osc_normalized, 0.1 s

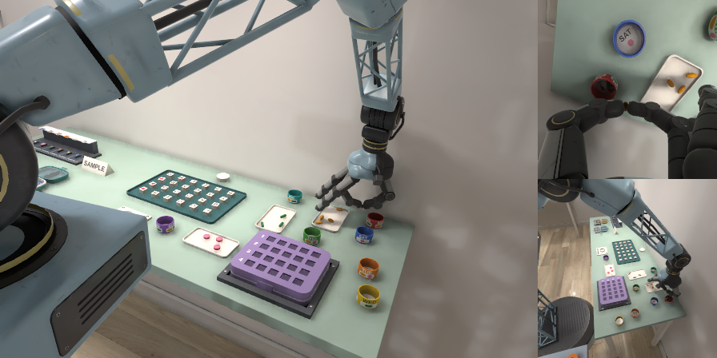R 779 -368 50, 7 2 -100, -19 98 0, 3, tips 0 -17 157, 30 114 165, 0 10 160, -30 114 165. Camera -148 -350 552, 87 23 -44, 29 -96 6

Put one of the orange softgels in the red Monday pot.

[-0.007, -0.081, -0.015, -0.003, 0.039, -0.107, 1.00, 0.000, 0.000, 0.000, 0.000, -0.011, 0.007, 0.000, 0.000, 0.000, 0.000, -0.011, 0.007]
